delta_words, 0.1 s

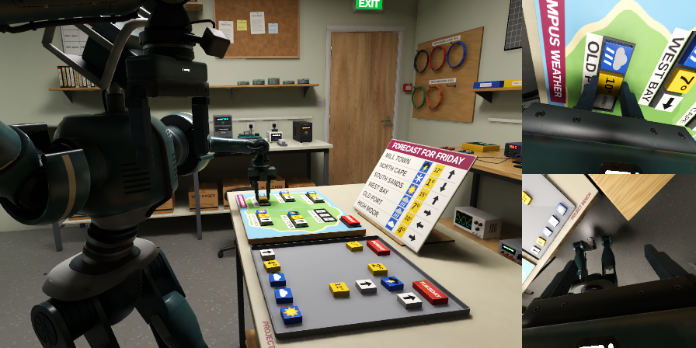R -117 67 454, 0 100 0, -40 0 -92, 110. L -2 392 1326, 1 100 -1, 99 -1 15, 35. Base. Camera 433, 0 22 98, 100 2 0

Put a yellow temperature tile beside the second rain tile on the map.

R right 0 L down 1 tipaway 0 open 15 B500500500
